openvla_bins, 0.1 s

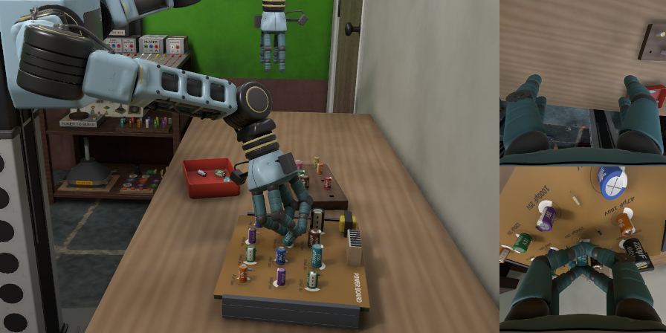R 70 106 917, 35 94 1, 66 -25 71, 0, tips 19 -1 123, 19 6 128, -19 4 127, -19 -5 127. L 59 -278 1473, -2 94 34, 8 34 -94, 112, tips 19 66 131, 19 -66 131, -19 -66 131, -19 66 131. Base. Camera 480, 2 -94 -35

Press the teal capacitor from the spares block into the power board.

128 128 128 128 128 128 0 128 115 138 128 147 147 128 146 146 128 110 146 128 128 128 128 128 128 255 128 128 128 128 128 128 128 128 128 128 128 128 128 128 128
